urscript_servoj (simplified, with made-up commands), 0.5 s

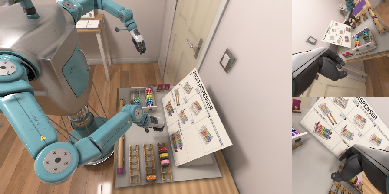R joints 71 49 -88 104 36 -56 63, 528 -215 91, 0 -1 -100, 99 12 0, 32, tips 15 14 124, 15 79 126, 7 43 74. L joints 67 84 -70 125 81 -42 -9, 430 293 215, 17 2 -99, -66 75 -10, 16, tips 16 -31 124, 23 -62 125, 6 -62 125. Torso joints 347. Base. Camera 470 -543 760, 1 63 -78, 100 2 4
right: servoj([1.2319, 0.8604, -1.5361, 1.8082, 0.6356, -0.9856, 1.0977])
right: rq_move(171)
right: set_thumb([0.015, 0.014, 0.124])
right: set_index([0.015, 0.079, 0.126])
right: set_middle([0.007, 0.043, 0.074])
left: servoj([1.1736, 1.4613, -1.2199, 2.1829, 1.4084, -0.7335, -0.1535])
left: rq_move(212)
left: set_thumb([0.016, -0.031, 0.124])
left: set_index([0.023, -0.062, 0.125])
left: set_middle([0.006, -0.062, 0.125])
set_torso([0.347])
set_base([0.000, 0.000, 0.0000])

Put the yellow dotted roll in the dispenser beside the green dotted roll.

right: servoj([1.2904, 0.9370, -1.5815, 1.5128, 0.8998, -0.7134, 0.7589])
right: rq_move(170)
right: set_index([0.015, 0.080, 0.126])
left: servoj([1.1728, 1.4602, -1.2207, 2.1813, 1.4077, -0.7332, -0.1541])
left: set_thumb([0.015, -0.031, 0.124])
left: set_index([0.024, -0.063, 0.125])
left: set_middle([0.006, -0.062, 0.126])
